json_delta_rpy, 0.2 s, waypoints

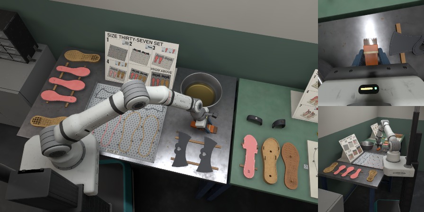R 182 -723 869, -19 -47 -86, -93 37 0, 43. Base. Camera -335 -404 2105, 48 -4 -88, -8 -100 0

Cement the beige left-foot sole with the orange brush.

{"arm": {"position": {"x": 0.0, "y": 0.0, "z": 5.2}, "grip": 0.27}, "base": {"forward": -0.2, "left": 0.0, "turn_left": 0.0}}
